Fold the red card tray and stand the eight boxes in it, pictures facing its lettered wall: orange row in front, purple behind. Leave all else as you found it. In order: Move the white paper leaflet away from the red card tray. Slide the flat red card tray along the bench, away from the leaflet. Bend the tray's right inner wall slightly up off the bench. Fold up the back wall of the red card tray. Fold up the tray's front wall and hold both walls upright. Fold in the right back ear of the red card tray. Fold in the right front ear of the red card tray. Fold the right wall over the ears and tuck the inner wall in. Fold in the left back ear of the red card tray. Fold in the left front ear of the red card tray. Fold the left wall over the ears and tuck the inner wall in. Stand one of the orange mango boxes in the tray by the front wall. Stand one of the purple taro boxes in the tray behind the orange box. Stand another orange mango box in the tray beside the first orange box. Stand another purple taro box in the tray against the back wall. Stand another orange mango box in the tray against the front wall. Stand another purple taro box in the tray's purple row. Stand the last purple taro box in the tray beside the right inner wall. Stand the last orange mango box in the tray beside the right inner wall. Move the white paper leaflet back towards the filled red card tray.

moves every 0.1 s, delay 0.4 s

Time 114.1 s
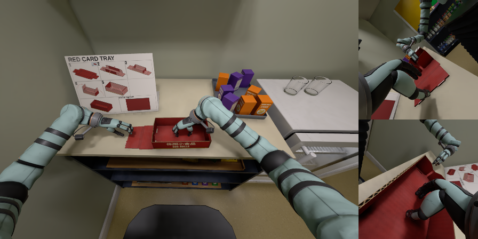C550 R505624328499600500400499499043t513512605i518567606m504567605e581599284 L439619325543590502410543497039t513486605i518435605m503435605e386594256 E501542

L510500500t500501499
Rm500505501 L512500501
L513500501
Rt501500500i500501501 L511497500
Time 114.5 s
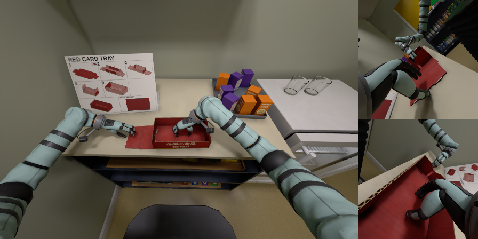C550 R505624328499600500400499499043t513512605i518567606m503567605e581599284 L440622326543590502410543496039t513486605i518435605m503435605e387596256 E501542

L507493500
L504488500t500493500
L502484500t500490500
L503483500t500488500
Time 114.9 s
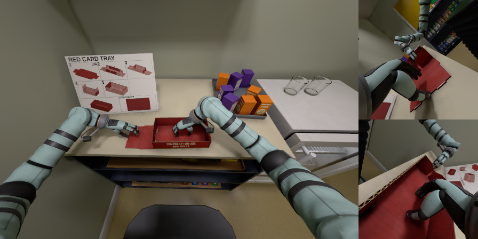C550 R505624328500600501400500499043t512512604i518567605m503567605e581599285 L444622326542591502409542496043t513490604i518435605m503435605e389597257 E501542

L506483500t500488500
L509485500t500487500
L511486500t500486500
Ri500502500 L513487501t500485499
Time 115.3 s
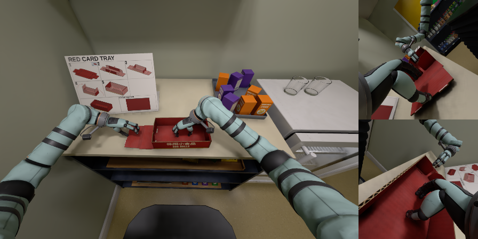C550 R505624328500600500400500499043t513511604i518567605m503567605e581599284 L445618326542591502409542496046t513493604i518435605m503435605e388595257 E501542

L515489501t500486499
Ri500503501m501505502 L516491500t500487498
L517494500
L515496501
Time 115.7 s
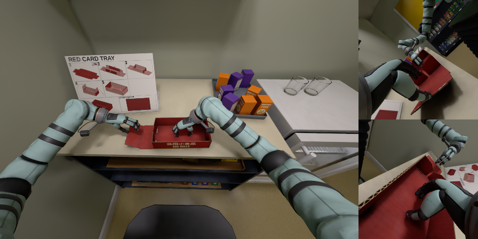C550 R505624328499600500400499499043t512511604i518567605m503567605e581599284 L448612326542591502409542496044t512491605i518435605m503435605e387593259 E501542

Rt501499500 L509498501
Ri499503500 L498494500t499506501
L488487499500500500500t499509501
L478492498
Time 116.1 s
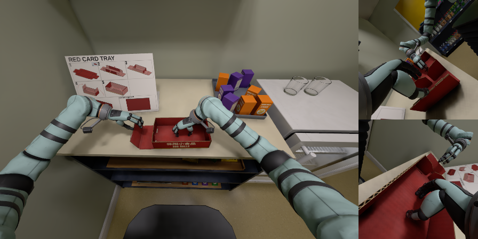C550 R505624328499600500400499499043t513512604i518567606m503568605e581599284 L454607326542591502409542496031t513479604i518435605m503435605e388592262 E501542

Rt501498501 L469508499t500505500
L472515499
L486508499
Ri499502499
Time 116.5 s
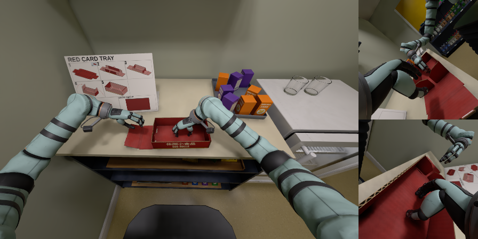C550 R505624328499600500400499499043t513512604i518568606m504568605e581599284 L452604326542591502409542496036t512483604i518435605m503435605e386590261 E501542

hold
hold
Rt500498500i501499500 L500511501
L499524501500501500500
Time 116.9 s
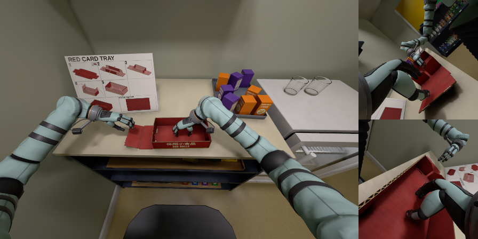C550 R505624328499600500400499499044t513512605i517568606m504568605e581599284 L443609326543590502410543496039t512486604i518435605m503435605e384590258 E501542

Rm500505501 L499529501
Rt500498500 L500527501499501501500
Rm500505501 L506515501
Ri500499500 L514504500500500500500
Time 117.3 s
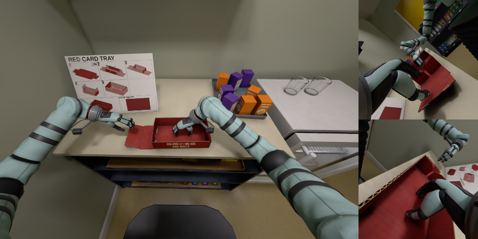C550 R505624328500600501400500499044t513511605i517569605m504568605e581599284 L442612326542590502410543496039t512486604i518435605m503435605e386593258 E501542

L518499500
Ri500499501 L518495500
L516486500
Rm500505502 L516476500
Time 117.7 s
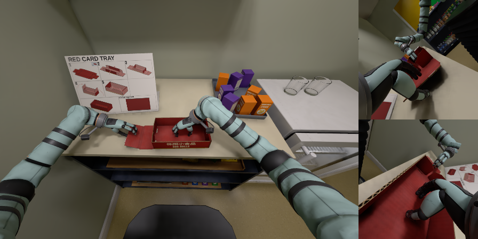C550 R505624328500600501400500499044t513511604i518568605m504568605e581599284 L444622326542591501409542497039t512486604i518435605m503435605e389596258 E501542

L519470500
L524467500t501499501
Ri500499500 L531468501
L535471501
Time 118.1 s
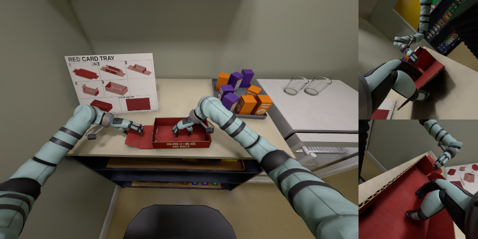C550 R505624328500600500400500499044t513511604i518568605m504568605e581599284 L450619326542591501409542497040t512487604i518435605m503435605e390597260 E501542

L537477500t501496500
L536483500
Ri501499500 L534490501t500496499
L526494500t500496499
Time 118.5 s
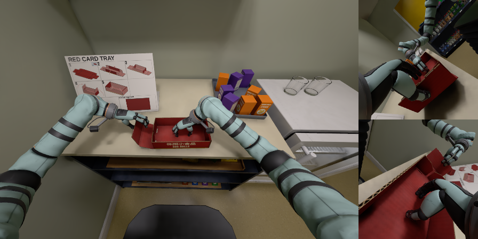C550 R505624328499600500400499499044t513511604i517568606m504568605e581599284 L462604327542591501409542497042t513489605i518435605m503435605e391592268 E501542

L495489499500500497500
Rm499504501 L464485498500500495500
L449490497501500495500
L445498498501500496500
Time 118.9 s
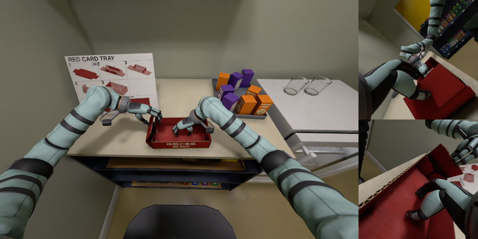C550 R505624328499600500400499499044t513511604i518568605m504568605e581599284 L477598327542591501409542497039t513487605i518435605m503435605e397591274 E501542

L445503499t500501500
Rt501498500i500499500 L447507500499500498500
L455520500t500502500
L467531499
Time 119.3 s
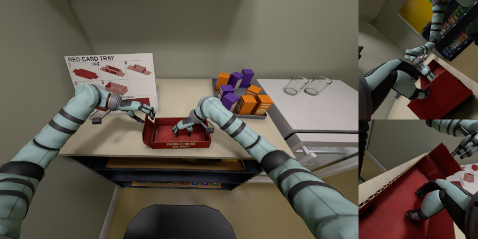C550 R505624328499600500400499499044t513511604i518568605m503568605e581599284 L462594326548588502412548497037t513485604i518435605m503435605e388589265 E501542

L482523499
hold
L500500500
hold
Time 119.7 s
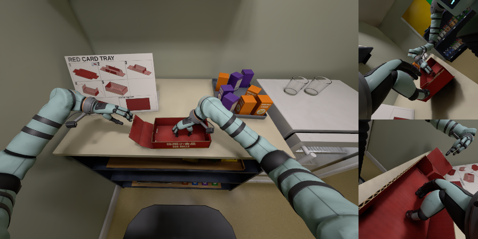C550 R505624328499600500400499499044t512511604i518567605m503568605e581599284 L441601326550586501414550497038t513486604i518435605m503435605e383589258 E501542

L501501500
L506510499
L512518499
L517512499
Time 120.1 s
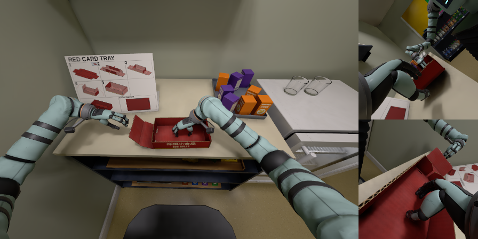C550 R505624328499600500400499499044t512511604i518568605m503568605e581599284 L438605326550587501414550497039t513486604i518435605m503435605e383589257 E501542

Rm500503502 L520501500
Rt501499501 L522492500
L523487500
L525486500
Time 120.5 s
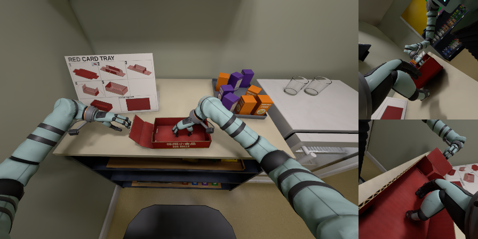C550 R505624328499600500400499499044t512511604i518568605m503568605e581599284 L440609326550587501413550497039t513486604i518435605m503435605e385592257 E501542

L527488501e510505510
L528491501500500499500
L528493501501500498500
L528497500501500497500
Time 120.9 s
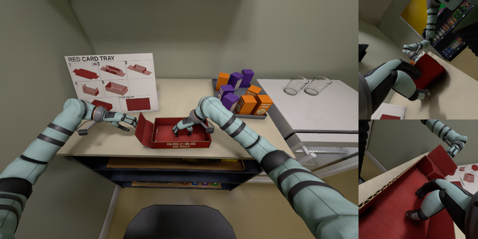C550 R505624328500600500400500499044t513511605i518567605m503568605e581599284 L451607326550587501413550497039t513486604i518435605m503435605e388593260 E501542

L528501500500500497500
Rm500504501 L528505500
L526508500500500502500
L521511500500500513500
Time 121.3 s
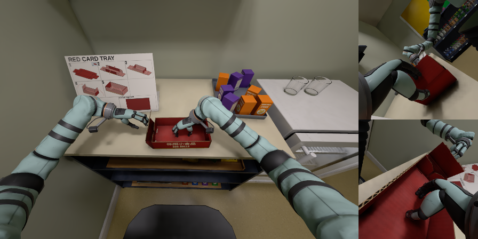C550 R505624328500600501400500499044t513511605i518567605m503568605e581599284 L462604326551586502414551497039t513486604i518435605m503435605e393597264 E501542

Rt502499499 L516512500500500523500i500498500
L510511500499500527500
L506511500499500526500m500499501
Ri500500501 L503510501500500521500t500497501
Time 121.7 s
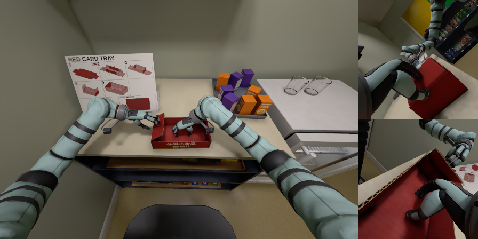C550 R505624328500600501400500499044t513511605i518567605m503568605e581599284 L474607326550587501413550497038t513486604i518436605m503435605e398598269 E501542

L502507500500500515500t500496500i500502500
Rt501499501m500503502 L501503500500500508500t500492500i500505500m500502500
hold
Ri500499500 Lt500492499i500504499m500503499
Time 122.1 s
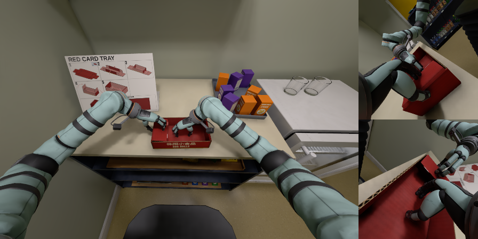C550 R505624328499600500400499499045t513510604i518567605m503568605e581599284 L476612327518598500402518497041t513489604i518434605m503435605e398589277 E501542

Lt500494499
Rt499500500i500500499m500503501 Lt500496500i500501500m500502500
Lt500497499m500501500
L501500500501500500500t500495499
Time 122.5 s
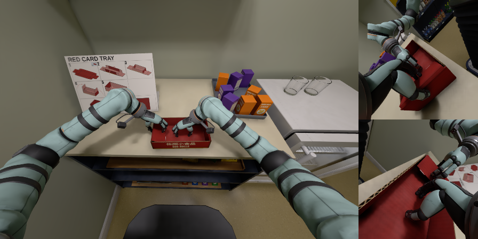C550 R505624328499600500400499499045t514510604i518567606m503568606e581599284 L476614327504600500400504497038t513487605i518437605m503435605e399586280 E501542

L500504501508500500500t500492499i500503500m500502500
Rt499501500 L500508502515500501500t500491499i500504499m500503500
L499510502517499503500t500491499
L499510501518499504500t500490499i499505499m500503500e498517485
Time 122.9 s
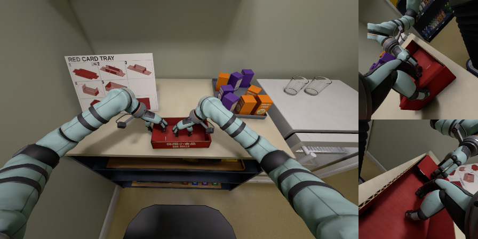C550 R505624328500600500400500499045t514510604i518567605m503568605e581599284 L476614327504600501400504497036t513486604i518438605m504437605e399586280 E501542

Ri500500501 L499511501519500503500t500489499
L499511502519500501500t500489498i500505499m500503499
Rt498501501 L498509502518500501500t501488497i500506499m500503499
Rt498501500i500501500 L498507501518500500500t501488497i500506499m500504499
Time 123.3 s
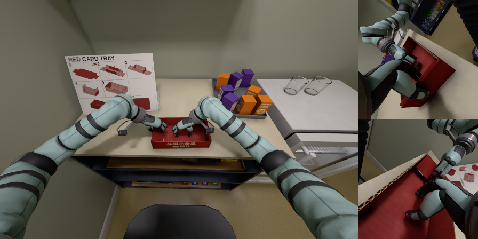C550 R505624328500600501400500499045t513510604i518567605m503568605e581599284 L475617328501598521400501497030t513483604i518441604m504439605e398589276 E501542

Rm501502501 L499504501517501498500t501488497i500506499
Rt498501500 L498501502515503496500t501488497i500505499m500503499
L498500502510505493500t501487497i500506499m500503500
L498499502506507492500i500508498
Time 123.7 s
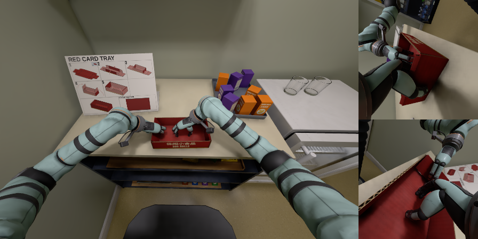C550 R505624328499600500400499499044t513511605i518567606m503568605e581599284 L474620329498588547400500497021t513478603i517446604m504443604e396597268 E501542

L498498502504506493500t499487497i499510498m500503500
L498498503502504494500t499486496i499512496m500504499
L499497502501503496500t499485495i499514495m500505498
Rt497501500m501501502 L499497502500502498500t498484495i499515495m500506498
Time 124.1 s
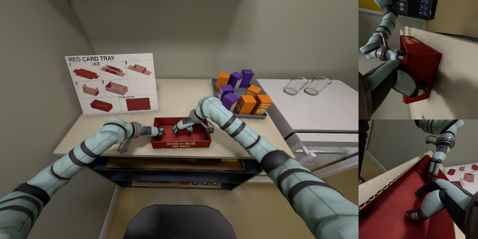C550 R505624328500600500400500499045t513511605i518567605m503568605e581599285 L473620330510577563401509505016t514474603i518446604m504447604e394602258 E501542

L500498502i499516495m500506498
L501499501500499501500t498483494m500507498
L501501501501497504500t499481493i499517494m500508497
Rm501501501 L501502501501496505500t499480492i500518493m501508497
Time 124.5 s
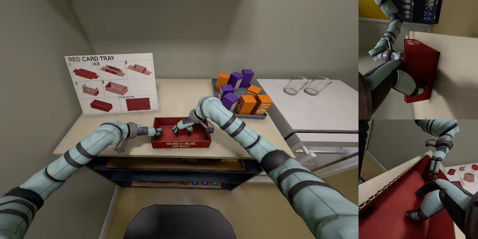C550 R505624328500600500400500499045t513511605i517567605m504568605e581599284 L472620330517575563402515509013t515472603i518446605m503448604e392602256 E501542

Rt497502499 L500502501500497504500t500479492
Lt501479491i499517493m501508497
Ri501500500 Lt501479491
Rm501500501 Lt501478490i498516492m500508496
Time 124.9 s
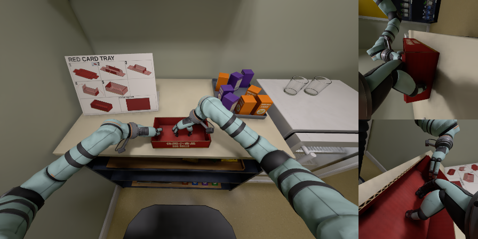C550 R505624328499600501400499499045t513511605i518568605m503568605e581599284 L472621330513576564401512507010t513471603i517448605m503449604e392602256 E501542

hold
L502501502500498502500t502477490i501518492
L502503502500497503500
Rt500500501
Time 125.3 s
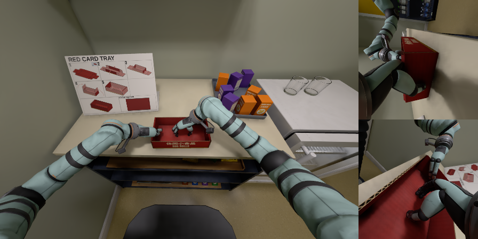C550 R505624328499600501400499499044t512511604i518568605m503568605e581599284 L472621330510576564401509505007t513469603i516450604m504450604e393602256 E501542

L501504502
hold
Rt501500501
Rt502500500
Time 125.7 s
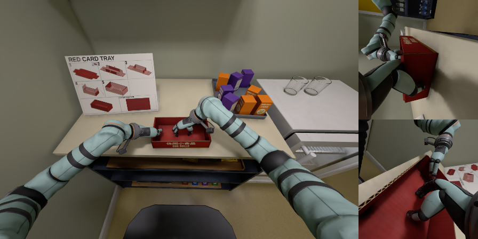C550 R505624329499600501400499500044t511512604i518568605m504568605e581600284 L472621330507576564400507502006t511469603i514451604m504451603e393603257 E501542

hold
Rt503499500i500500501 Lt503480492i503514494
Rm500500502 Lt503485494i503511495m500505497
Lt502488496i502508497m500504498
